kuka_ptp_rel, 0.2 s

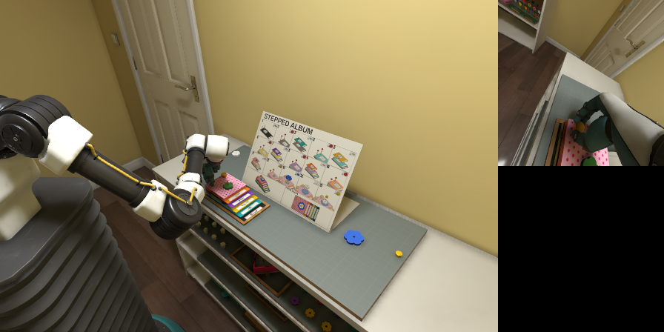R joints -1 41 102 59 -64 -28, 426 -370 884, 0 1 -100, 84 55 0, 12, tips 15 32 124, 23 58 125, 7 61 125, -9 40 60, -21 40 54. Torso joints 440. Base. Camera -469 -674 1558, 82 14 -56, 11 -99 -8

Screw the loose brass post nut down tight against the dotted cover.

PTP_REL {A1 -2.77, A2 -5.47, A3 4.00, A4 -19.55, A5 0.87, A6 23.16}
GRIP(0.0)
SET_ring({ring_x -0.9, ring_y -0.1, ring_z -1.5})
SET_little({little_x -0.5, little_y 0.0, little_z -1.5})
